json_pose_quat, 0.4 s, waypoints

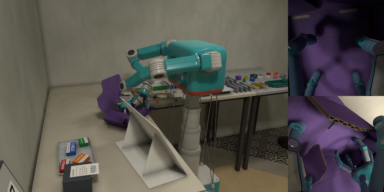R 383 -57 881, 53 43 -74, 58 45 68, 126, tips 0 -69 124, 78 0 120, 0 76 121, -77 0 120. L 509 29 842, 15 10 -98, 98 -17 13, 85, tips 0 50 124, 49 0 123, 0 -49 123, -52 0 123. Base. Camera 837 1508 1538, -28 -90 -34, -95 31 -1
{"right": {"position": [0.383, -0.057, 0.881], "rotation": [0.153, 0.406, 0.838, 0.330], "gripper": 0.126, "thumb": [0.000, -0.069, 0.124], "index": [0.078, 0.000, 0.120], "middle": [0.000, 0.076, 0.121], "ring": [-0.077, 0.000, 0.120]}, "left": {"position": [0.509, 0.029, 0.842], "rotation": [0.008, 0.759, 0.644, 0.091], "gripper": 0.085, "thumb": [0.000, 0.050, 0.124], "index": [0.049, 0.000, 0.123], "middle": [0.000, -0.049, 0.123], "ring": [-0.052, 0.000, 0.123]}, "base": [0.000, 0.000, 0.000]}

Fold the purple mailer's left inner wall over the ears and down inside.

{"right": {"position": [0.387, -0.058, 0.876], "rotation": [0.157, 0.405, 0.835, 0.338], "index": [0.072, 0.000, 0.123], "middle": [0.000, 0.068, 0.125], "ring": [-0.069, 0.000, 0.124]}, "left": {"position": [0.509, 0.029, 0.838], "rotation": [0.009, 0.759, 0.644, 0.094], "gripper": 0.091, "index": [0.049, 0.000, 0.124], "middle": [0.000, -0.055, 0.123], "ring": [-0.052, 0.000, 0.124]}}
